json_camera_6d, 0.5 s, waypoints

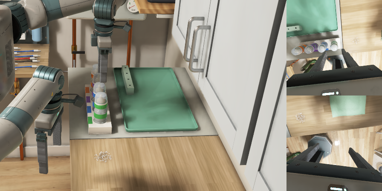R -279 179 1374, -8 86 51, -12 50 -86, 128. L -154 -79 1716, -8 86 51, 18 51 -84, 64. Base. Camera 1052, 8 -86 -51
{"right": {"position": [-0.279, 0.179, 1.374], "rotation": [0.990, 0.128, -0.063, -0.119, 0.496, -0.860], "gripper": 0.128}, "left": {"position": [-0.154, -0.079, 1.716], "rotation": [0.981, -0.025, 0.191, 0.177, 0.513, -0.840], "gripper": 0.064}, "base": [0.000, 0.000, 0.000]}

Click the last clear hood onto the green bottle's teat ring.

{"done": true}
